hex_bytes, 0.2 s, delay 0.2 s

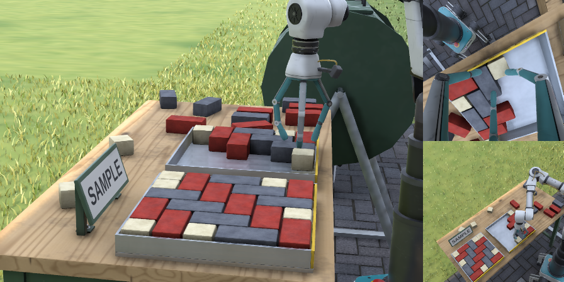R 213 446 1583, -1 100 2, -92 0 -40, 64, tips 0 -39 199, 33 19 199, -32 19 199. Base. Camera 518, 0 28 96, 100 -2 0

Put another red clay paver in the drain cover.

5E278C7FB7F680C77DA0E8007F480381580A8047EE80A802800800800
